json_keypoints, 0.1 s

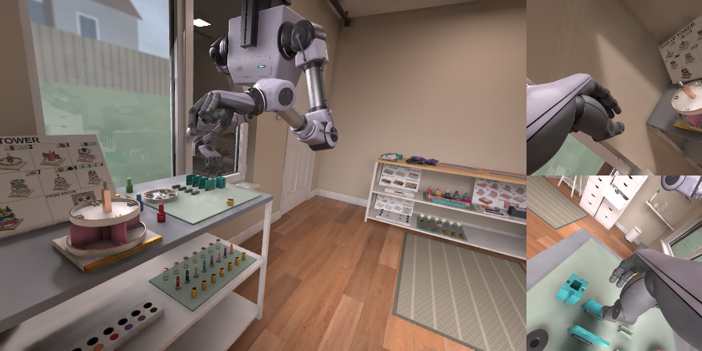R 104 -187 97, 2 4 -100, -14 99 4, 45, tips 15 17 124, 23 77 126, 5 77 125, -11 40 66, -27 38 59. L 505 257 336, 56 -10 -82, -73 42 -54, 15, tips 15 -32 125, 22 -62 125, 5 -62 126, -11 -40 66, -27 -38 59. Base. Camera 848 728 390, -75 -61 -24, -64 76 8
{"right": {"points": [102.4, -192.0, 217.1, 109.0, -218.7, 95.8, 99.6, -154.5, 98.6], "thumb": [15.1, 17.1, 124.5], "index": [23.2, 77.0, 125.6], "middle": [5.0, 77.2, 125.5], "ring": [-11.3, 40.0, 65.7], "little": [-27.1, 38.0, 59.4]}, "left": {"points": [437.9, 268.6, 434.9, 492.4, 264.1, 326.7, 517.5, 249.7, 345.5], "thumb": [14.8, -32.1, 124.5], "index": [21.7, -61.6, 125.3], "middle": [5.0, -61.7, 125.5], "ring": [-11.3, -40.2, 65.9], "little": [-27.1, -37.8, 59.2]}, "base": [0.0, 0.0, 0.000]}

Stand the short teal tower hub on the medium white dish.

{"right": {"points": [60.2, -198.5, 213.5, 68.1, -230.7, 93.2, 54.5, -163.8, 93.7], "thumb": [15.2, 15.2, 124.5], "index": [23.2, 79.2, 125.6], "middle": [5.0, 78.7, 125.5], "ring": [-11.4, 40.0, 65.8], "little": [-27.4, 37.9, 59.5]}, "left": {"points": [437.6, 268.3, 434.8, 492.2, 264.0, 326.6, 517.3, 249.6, 345.4], "thumb": [14.7, -32.2, 124.5], "index": [22.3, -62.3, 125.5], "middle": [5.0, -61.7, 125.6], "ring": [-11.6, -40.8, 65.4], "little": [-27.5, -38.3, 59.1]}}
